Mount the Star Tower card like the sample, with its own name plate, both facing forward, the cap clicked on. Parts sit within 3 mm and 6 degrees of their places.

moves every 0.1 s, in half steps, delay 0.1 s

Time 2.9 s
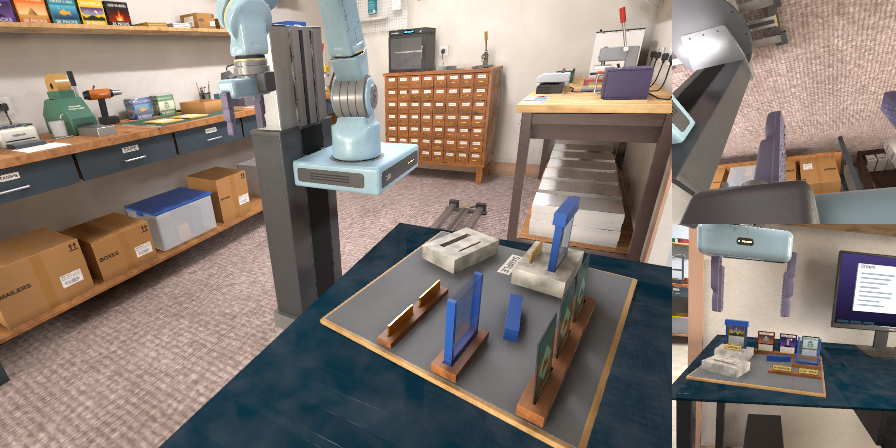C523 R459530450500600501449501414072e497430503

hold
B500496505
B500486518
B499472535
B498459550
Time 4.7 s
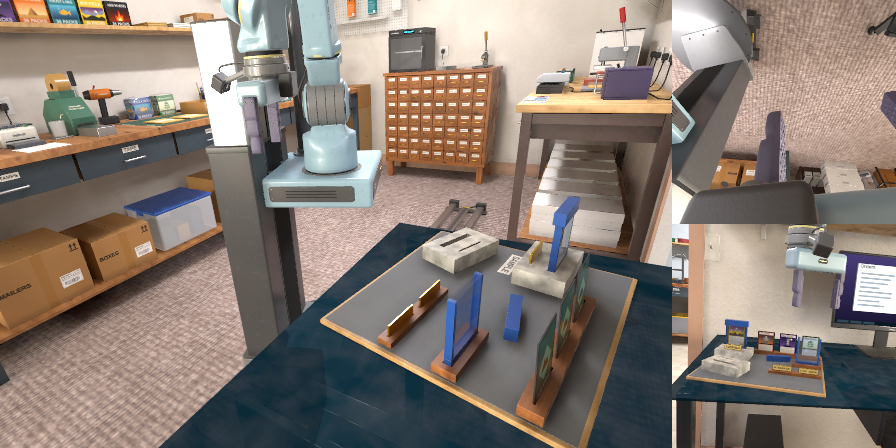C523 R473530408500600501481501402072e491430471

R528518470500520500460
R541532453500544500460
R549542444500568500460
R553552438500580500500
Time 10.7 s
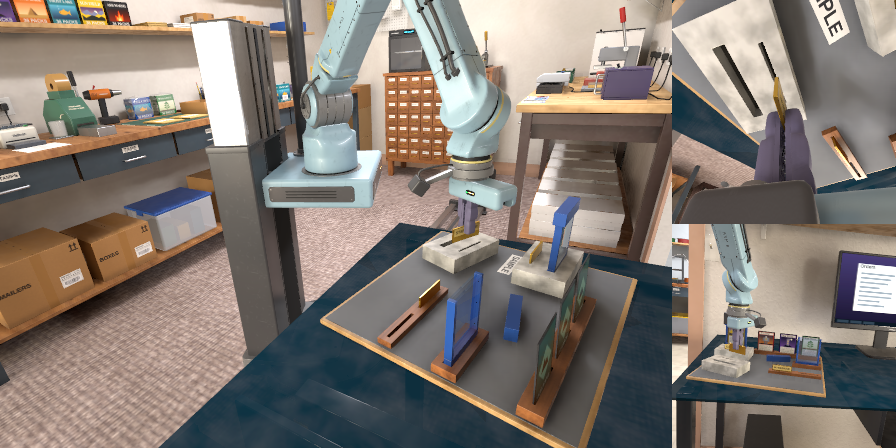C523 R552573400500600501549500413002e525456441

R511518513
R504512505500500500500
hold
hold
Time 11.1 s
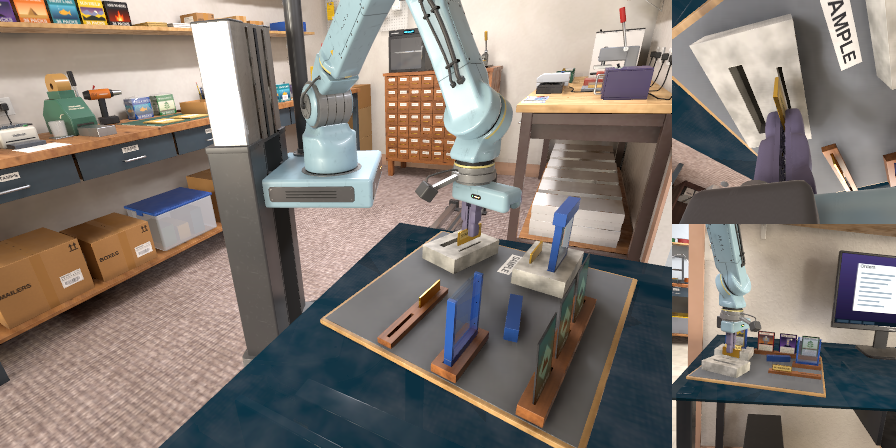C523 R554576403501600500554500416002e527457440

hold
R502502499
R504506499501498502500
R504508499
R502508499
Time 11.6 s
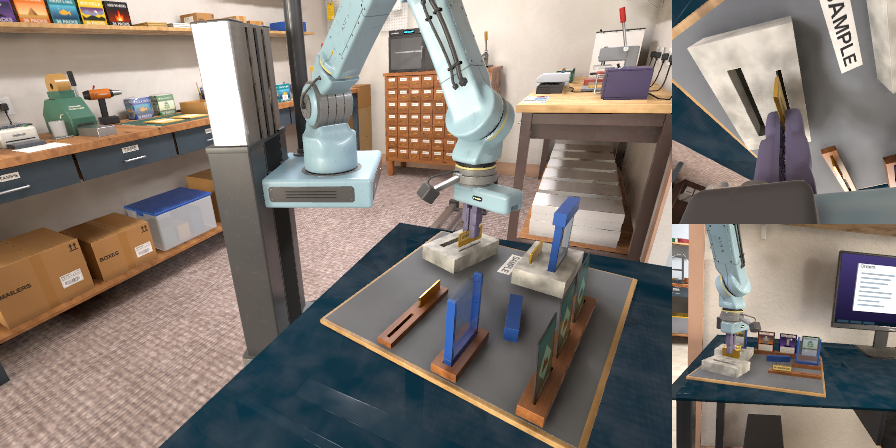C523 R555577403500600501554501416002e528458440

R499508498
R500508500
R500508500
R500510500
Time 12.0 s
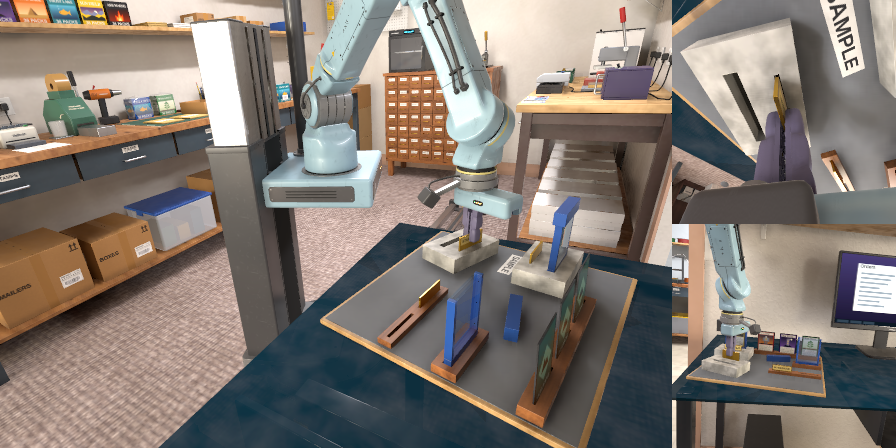C523 R555578403500600501555501416002e528459439

R500510500
R500508500
R500506500
hold
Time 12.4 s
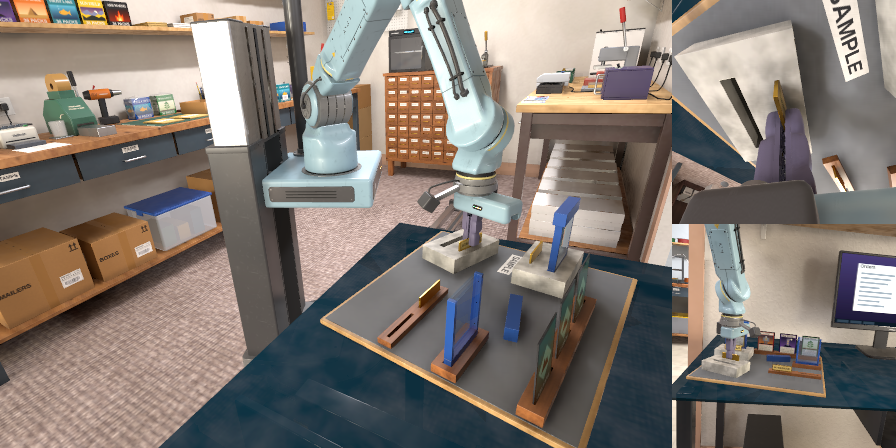C523 R555580403500600501555501416002e529460438

hold
R500502500498500501510
R500502500498500501508
hold
hold
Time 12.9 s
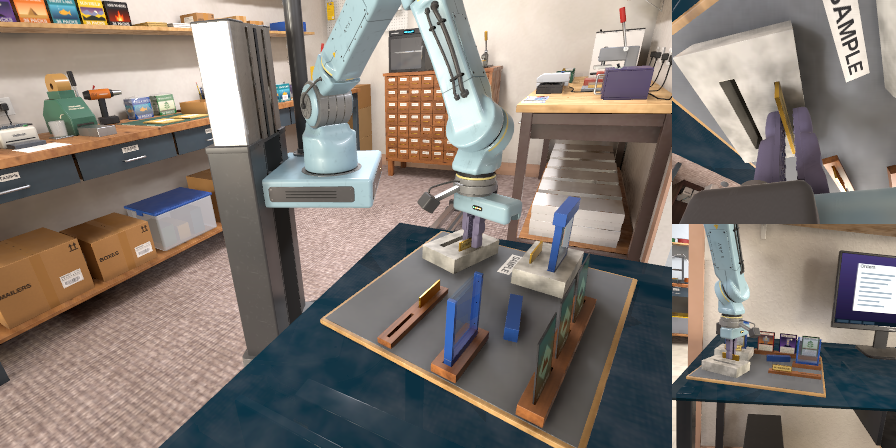C523 R555581403500600500554500416013e530460439

R500490500
R499476503
R494462494500500500513
R487456473502498499500
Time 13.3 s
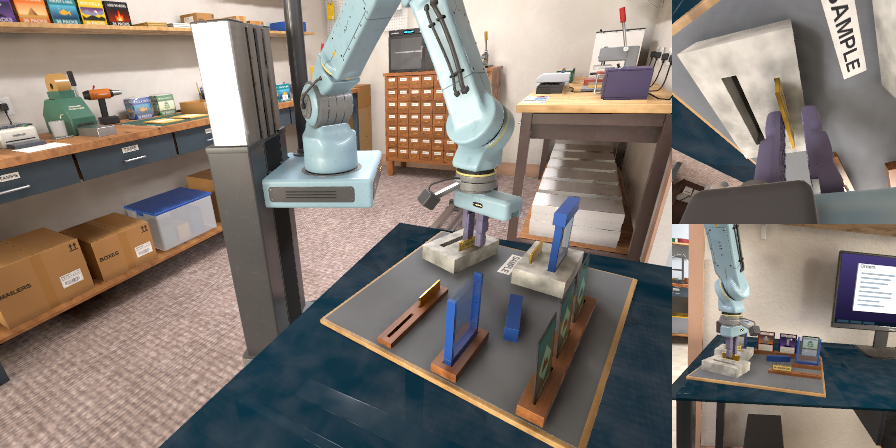C523 R555578403500600500554500416014e529459440

R479456448502494499500
R469462426501490502500
R465464413501488502500
R461468407500488500500
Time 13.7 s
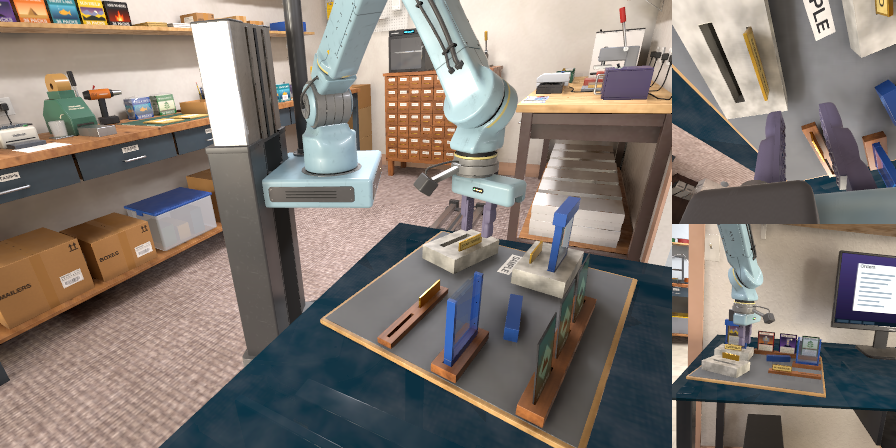C523 R550569392499600500558501419027e522457438

R460472404500486500500
R461478406500486500500
R463480405500486500500
R460480404500486500500
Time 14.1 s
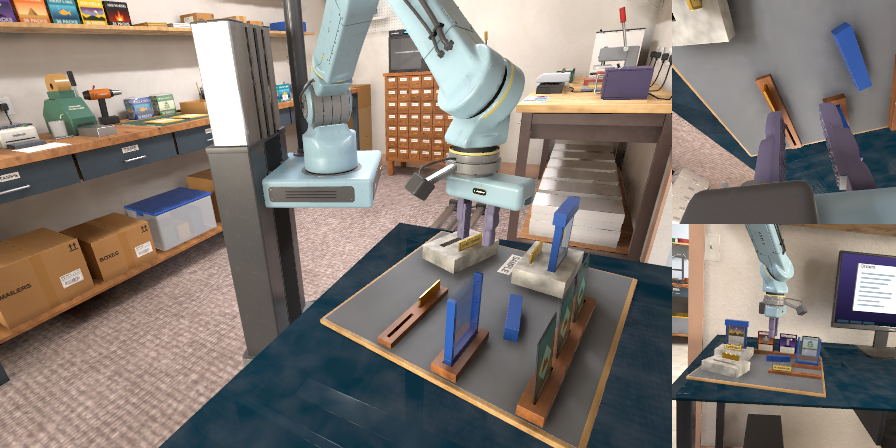C523 R542563372499600501566501425027e514463431

R461484407500488500500
R466490416500488500500
R473494429
R480502452497496499500
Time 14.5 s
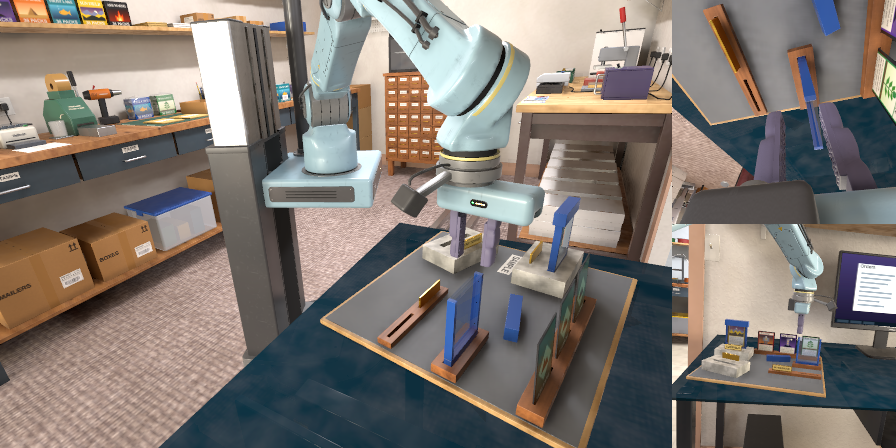C523 R534559351499600501573501432027e510474421

R489504474
R496502489500500500500
hold
hold
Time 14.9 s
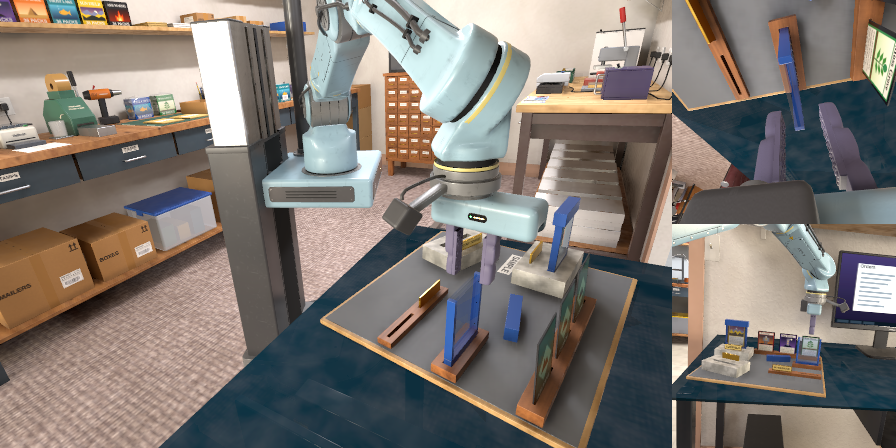C523 R531559344500600501574500433027e509481418

R504512501
R507524502
R507530502
R503528501
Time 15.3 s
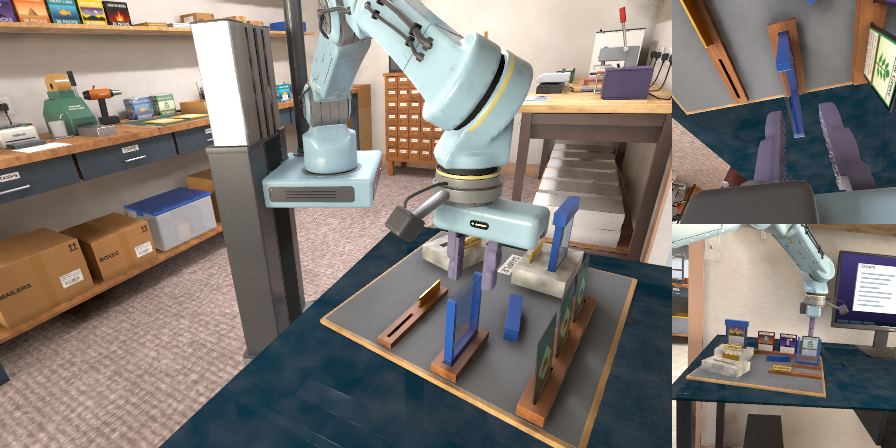C523 R531562345500600501574501433027e509482417

R502530499
R501526497
R501516497
hold
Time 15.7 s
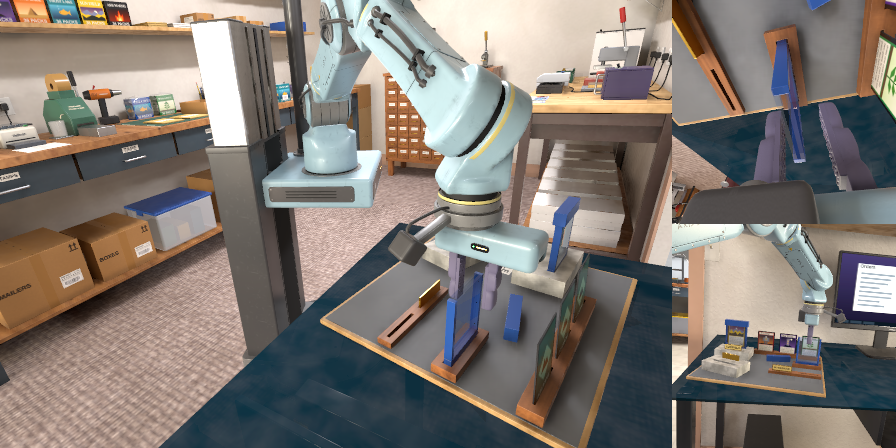C523 R532569344500600501574501433027e510486416

R500502500
R500502500500500500481
hold
hold
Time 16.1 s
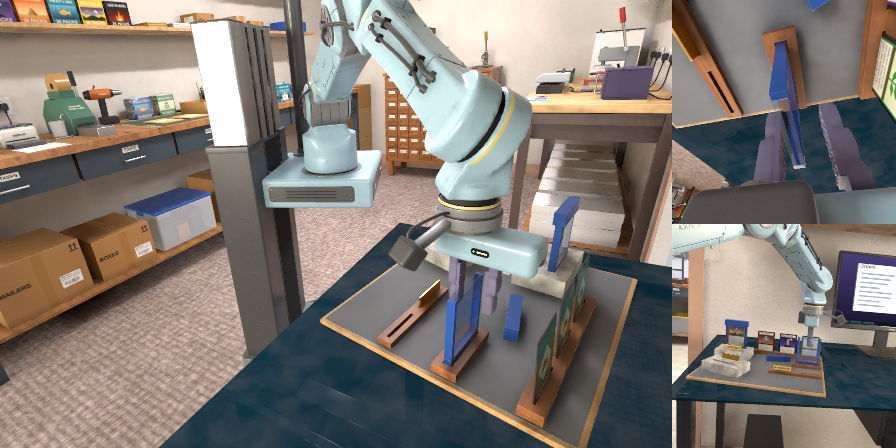C523 R532569344500600501574501433025e510486416

hold
R500498500500500500497
hold
R500500500500500500497
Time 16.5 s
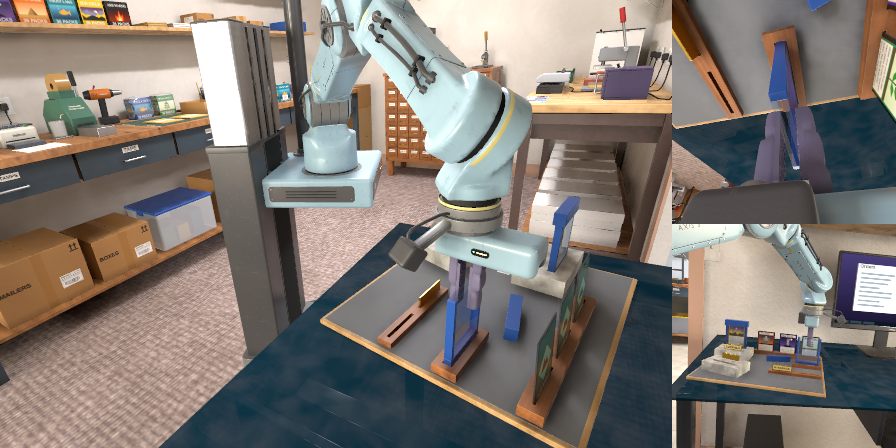C523 R532569344500600501574501433009e510486416

hold
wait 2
R500484500
R501470504500502500500
R505466515500510500500
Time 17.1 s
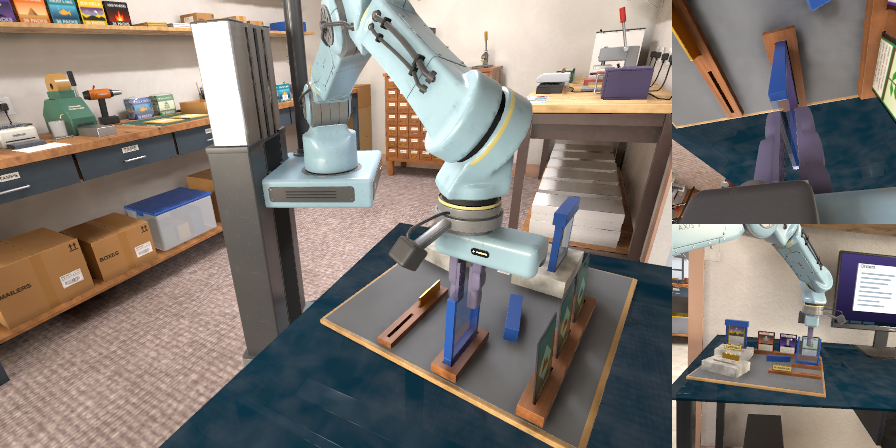C523 R532567344500600501574501433009e510484416

R510470530500522500500
R514474542500548500500
R514478548500572500500
R514482550500584500500
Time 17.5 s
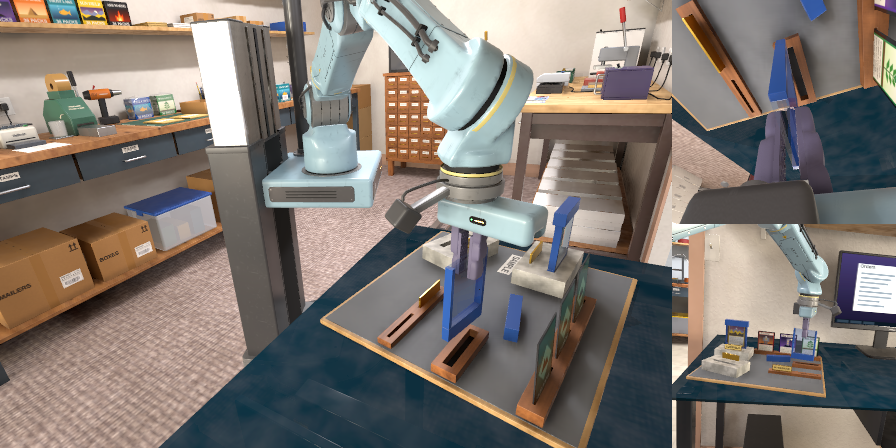C523 R534562350500600501560501420009e511476420

R514484550500586500500
R517484551500588500500
R517484551500588500500
R516486549500588500500
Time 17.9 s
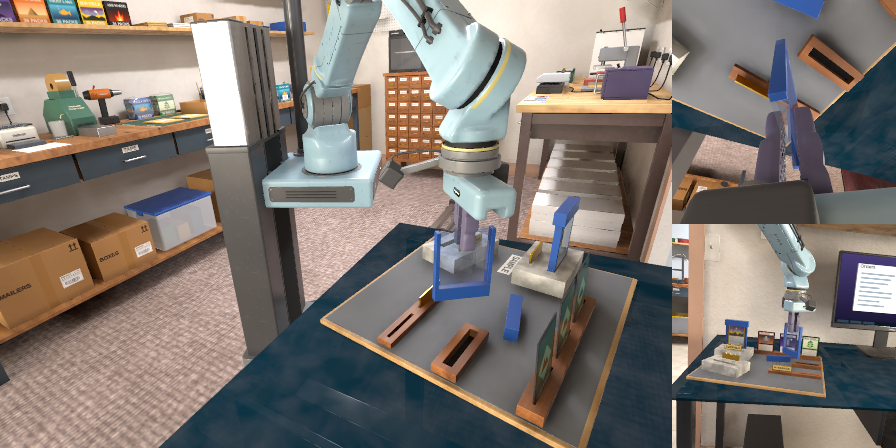C523 R538558363500600500491500400009e519464431

R515486552502588499500
R517488551502586499500
R514488550501586502500e544474544
R517490551501588502500e545476546
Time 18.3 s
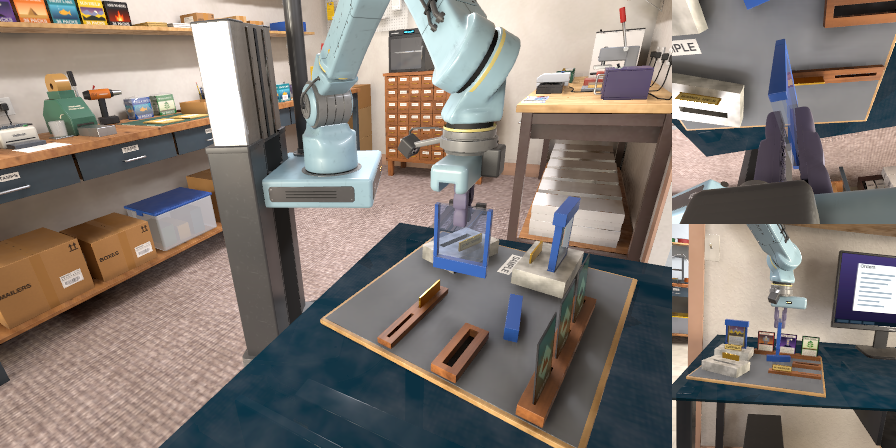C523 R540555372500600501438501422009e524458438

R517490551500586500500e540478546
R514490550500586500500
R516492549502586499500
R517494551502586499500
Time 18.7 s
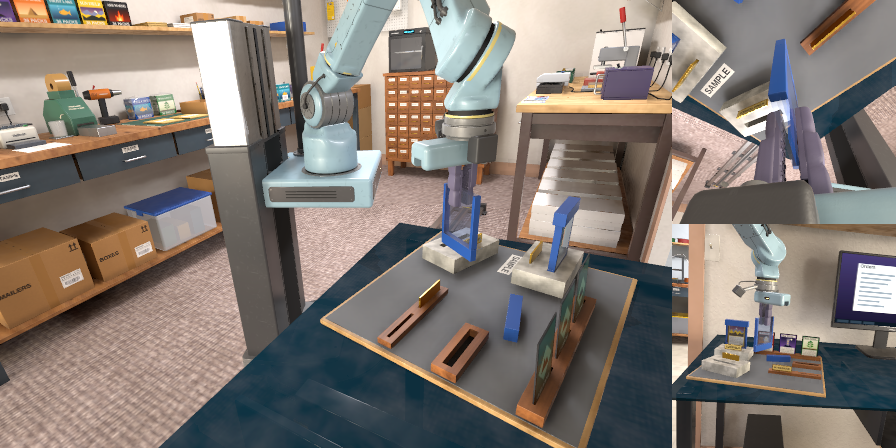C523 R544553384500600500403500477009e533453449

R514496550500586500500
R515498552501588502500
R516498549503584501500
R516502548502582499500
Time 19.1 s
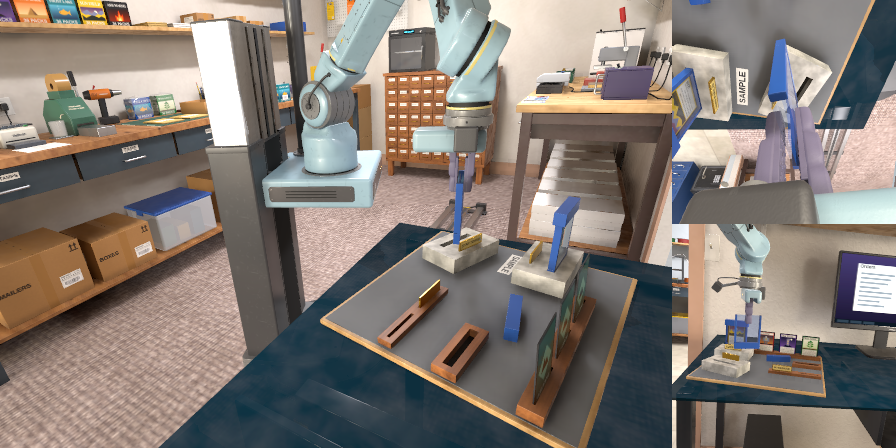C523 R547552395500600501409499542009e541450459

R513508546500574500500
R512518544500550500500
R512526538502526499500
R507528523502510499500
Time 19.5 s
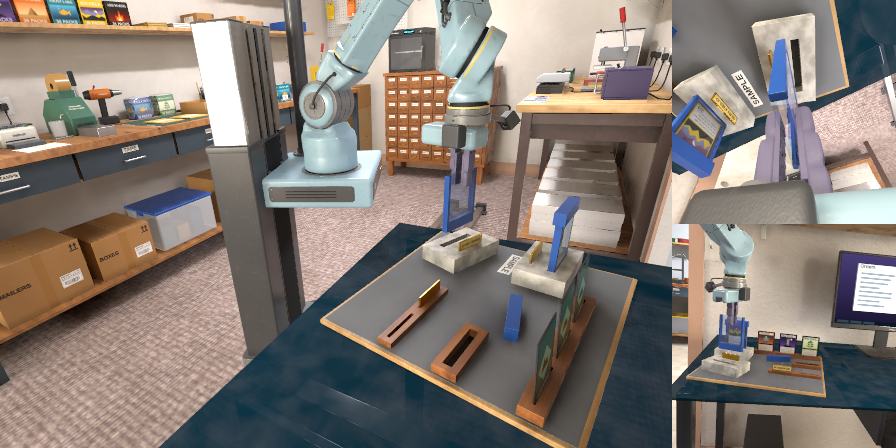C523 R551555406500600501444499583009e549450468

R503526510
R499516503
hold
hold
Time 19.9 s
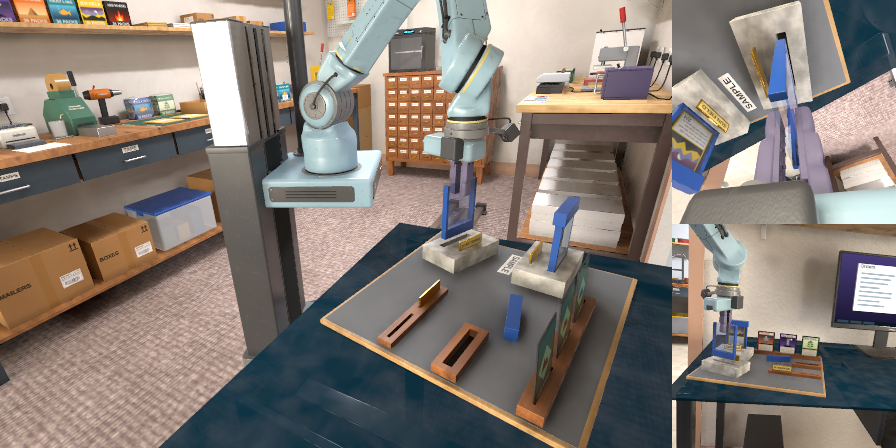C523 R551559408500600501446499584009e550451467

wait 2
R500504500498500501500
R500508500
R499510503
R498510501
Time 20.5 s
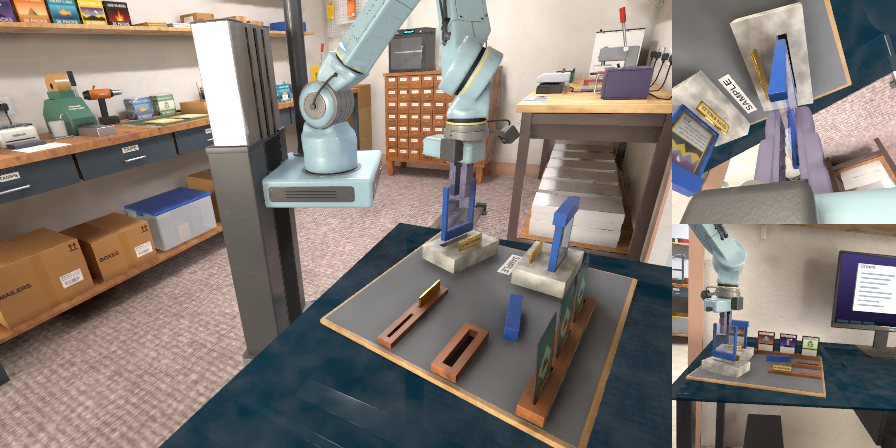C523 R551560408500600501446499584009e551452467

R500510500
R500512500
R500512500
R500510500
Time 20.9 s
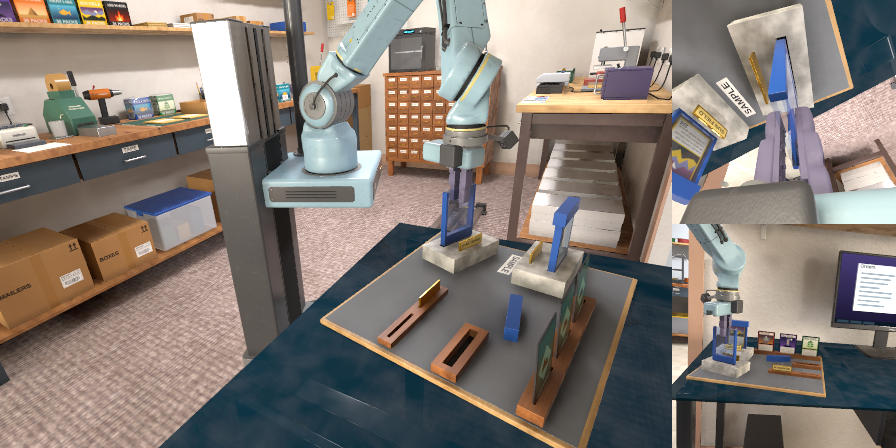C523 R551563408500600501446499584009e551453466

R500510500
R500510500
R500510500
R500510500
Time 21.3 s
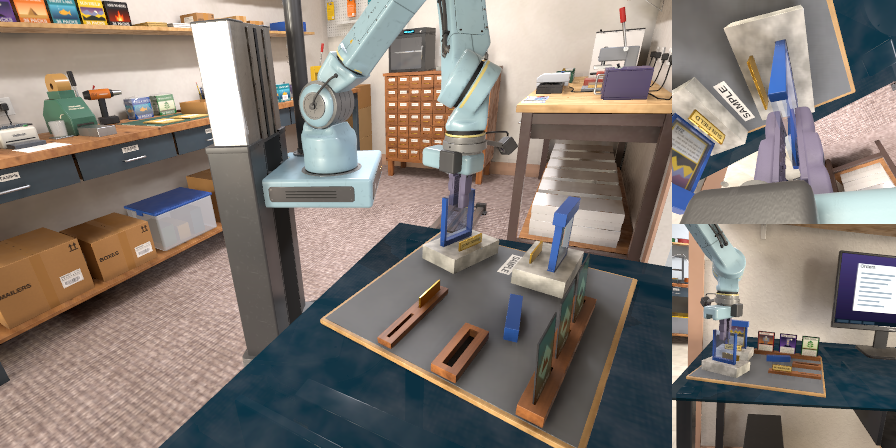C523 R551565408500600501446499584009e552454465

hold
hold
hold
R500500500500500500511
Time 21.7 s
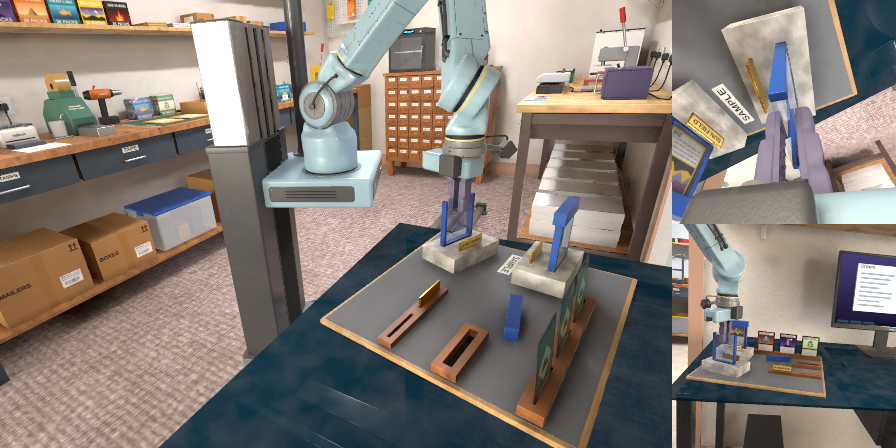C523 R551566408500600501446499584009e552455464

hold
hold
hold
R502492499
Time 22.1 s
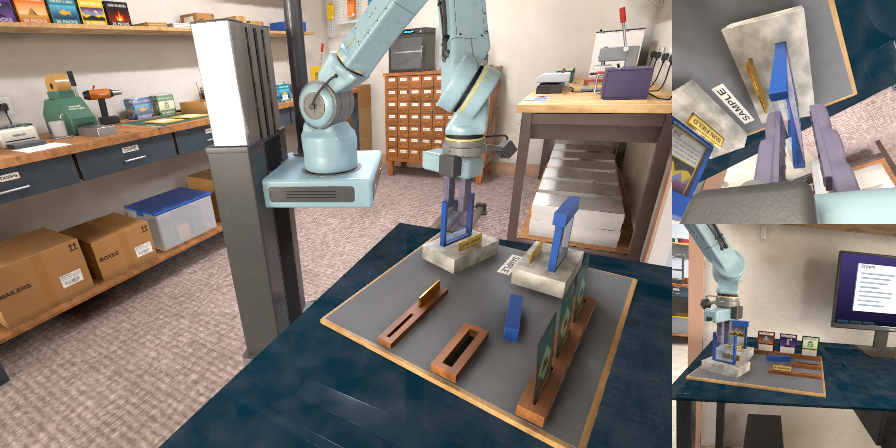C523 R551566408500600501446499584020e552455464

R502478499
R501468496
R501464489500500500497
R506472473500498500500
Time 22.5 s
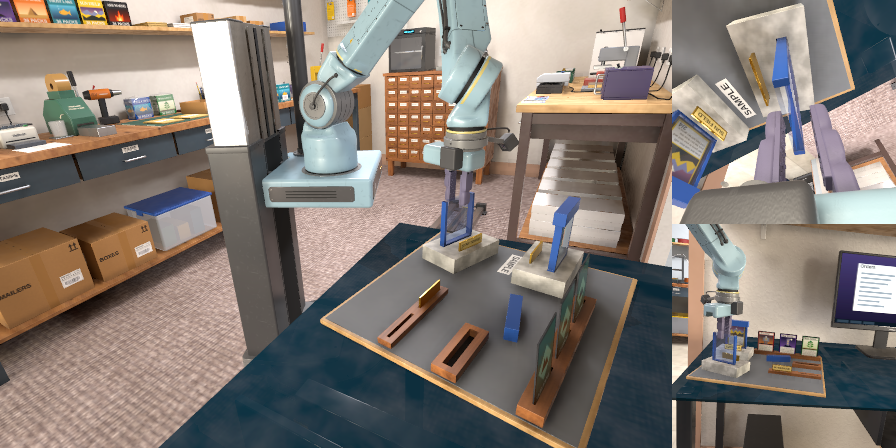C523 R551562408500600501446500584020e551453466

R512484446498494501500
R514494422497492499500
R516500406497488499500
R518500401497486499500
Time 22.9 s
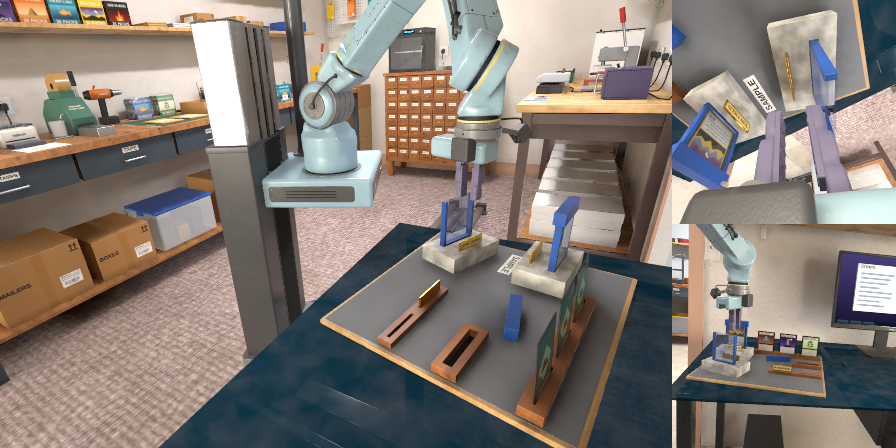C523 R553558397500600500443500582017e551456462

R519502403497488499500
R519504403497488497500
R518506401497486497500
R518508401497488497500
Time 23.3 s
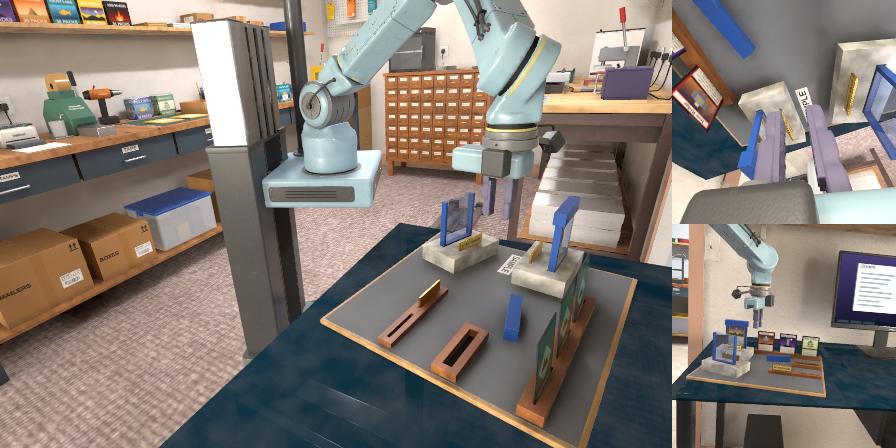C523 R557558375501600498435502576017e551467448

R518510401497488497500
R518512408497488497500
R516512415497490499500
R514512434497492499500
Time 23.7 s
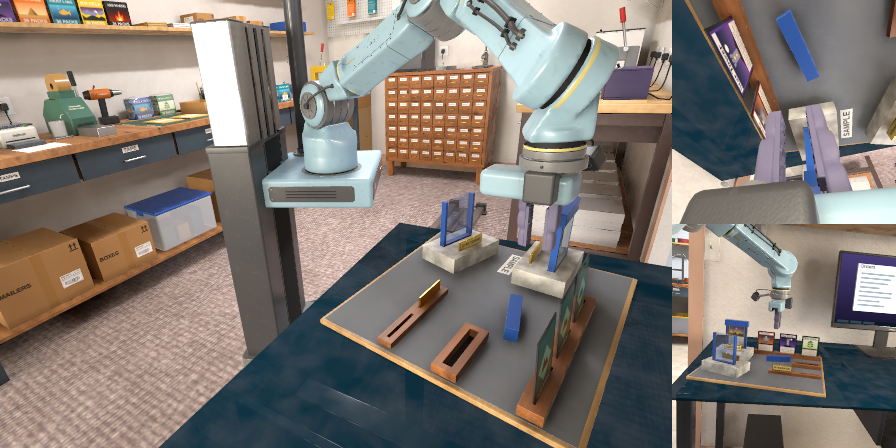C523 R561560354503600497428504570017e547483432

R510514455
R505510475
R503506489
hold
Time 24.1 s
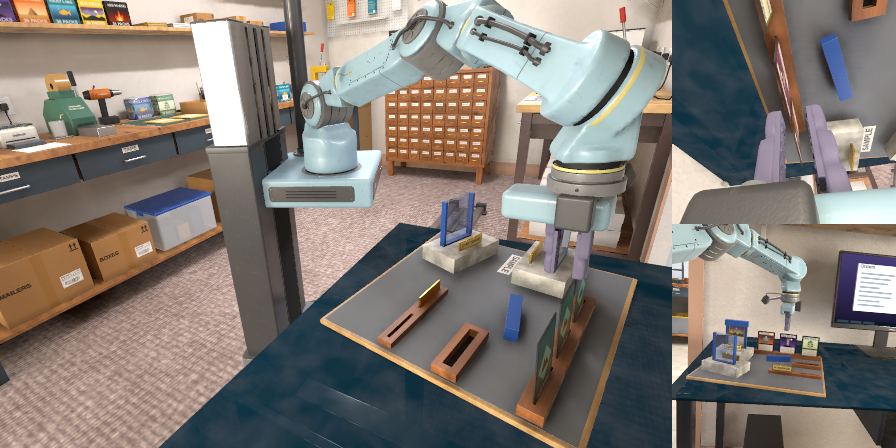C523 R563563343504600496426505567017e543497424

R500500500
hold
hold
R497510497499500498500
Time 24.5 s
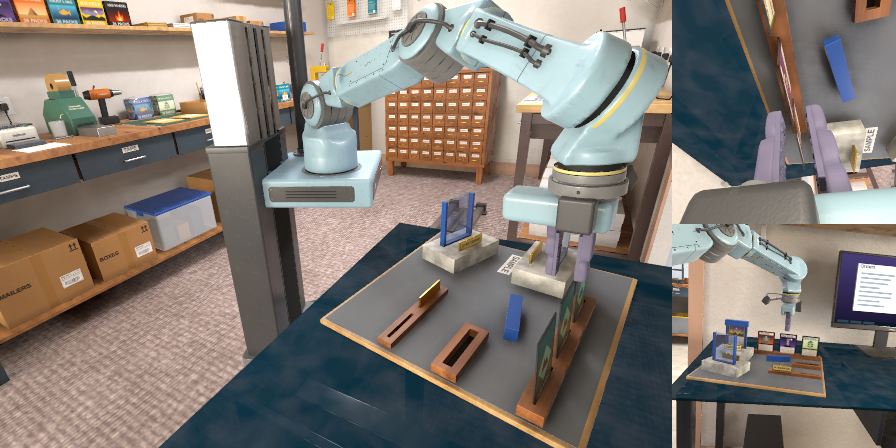C523 R563563343504600496426506567017e543497423

R493520492
R494524494
R497522499
R499514503
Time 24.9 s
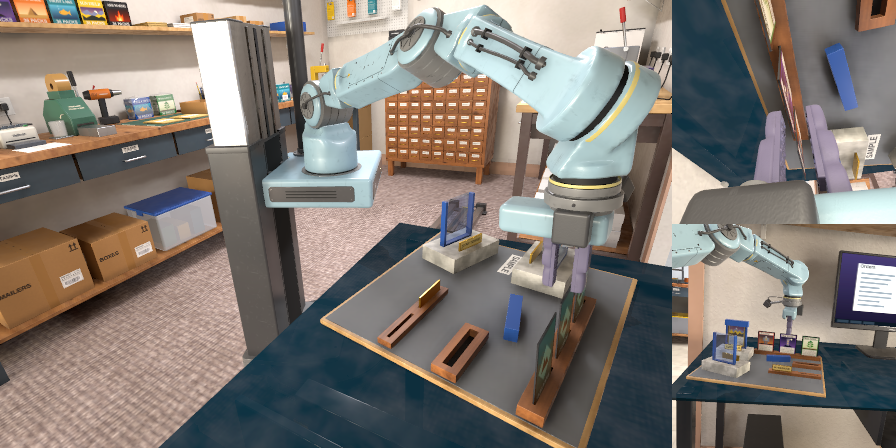C523 R562567342505600496426506567017e542499422

R501508502
hold
hold
R500500500500500500483
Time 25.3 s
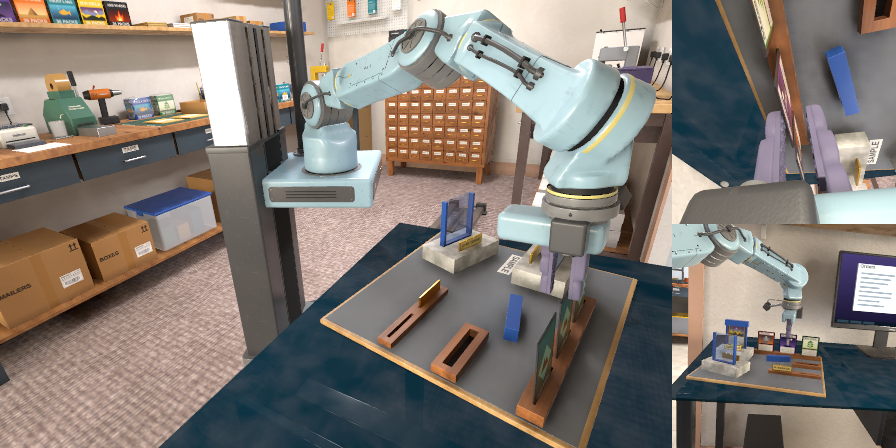C523 R562569342505600496426506567017e542500422

hold
hold
hold
hold
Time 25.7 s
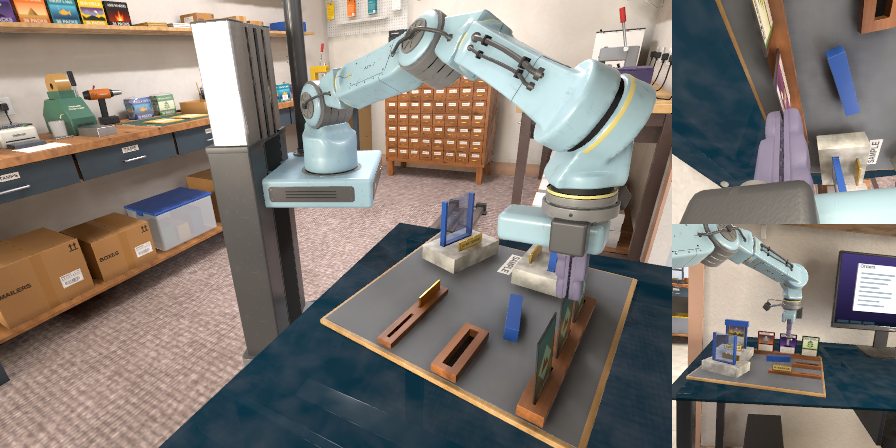C523 R562569342505600496426506567001e542500422

hold
hold
hold
R498486501
R497470503
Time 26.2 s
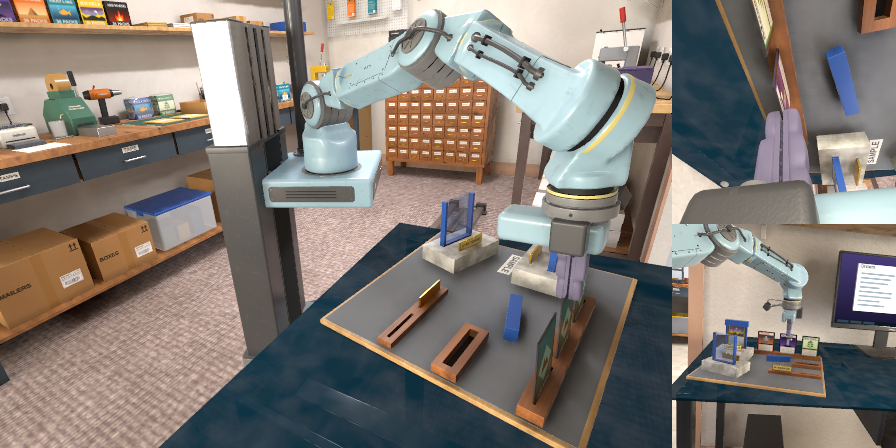C523 R562569342505600496426506567000e542500422

R495462516500494500500
R494464532500482500500
R492466547500454500500
R490468558501426502500
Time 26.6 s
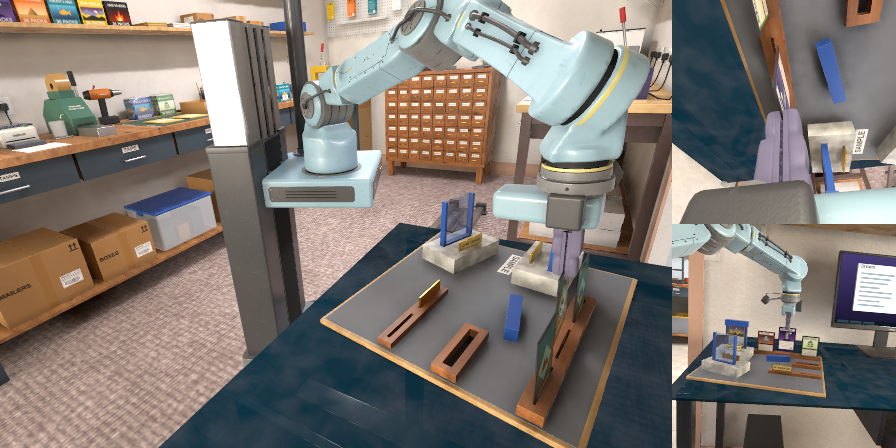C523 R561561346506600496422507562000e543491426

R490468564501416504500
R488470565501414504500
R488472565501412502500
R487472563499410503500
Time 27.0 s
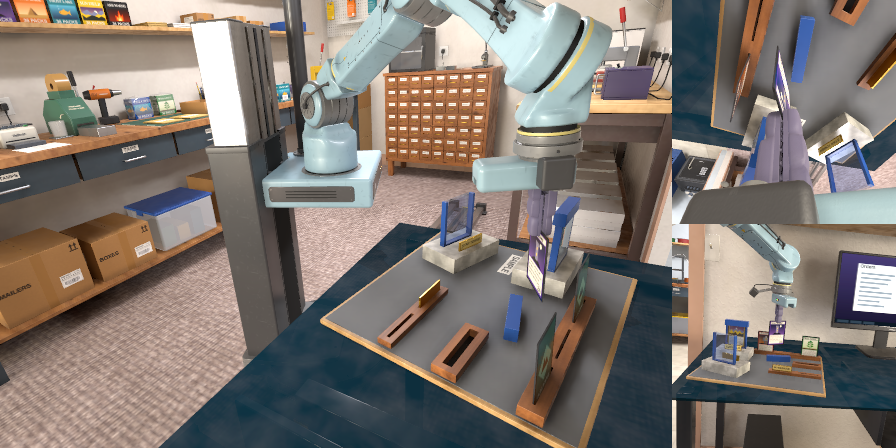C523 R559555359506600500400506507000e540473434

R487472563499412503500
R488472565499412504500
R487474563499412503500
R489474563499412503500
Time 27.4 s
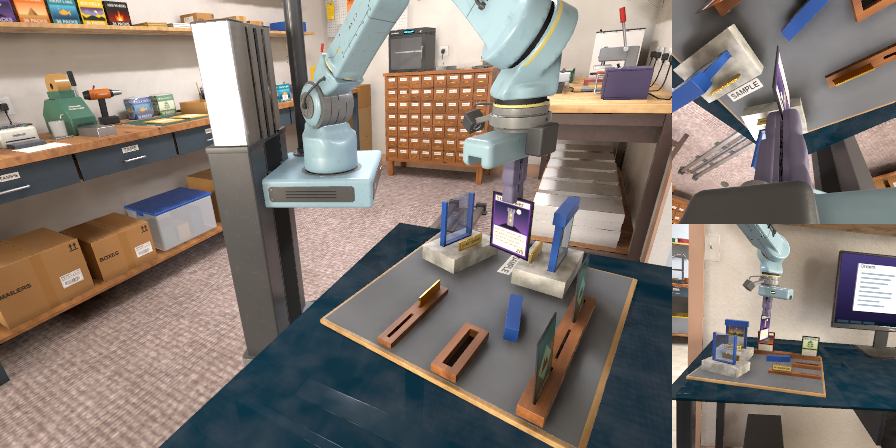C523 R556548376503600502423504436000e531456444

R489474563499412503500
R489476563498412501500
R487476563498412501500
R487476563498414501500
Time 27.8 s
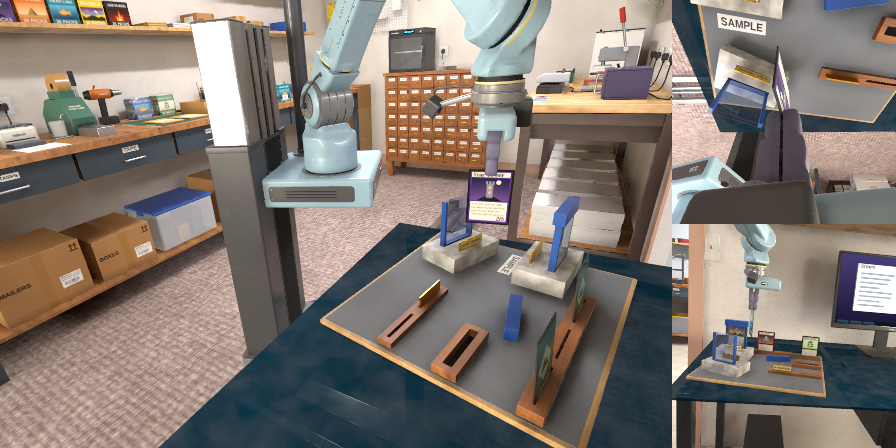C523 R554543388501600502473502404000e525448450

R489478563498416501500
R488480559498418501500
R491484556500436500500
R492490547500460500500
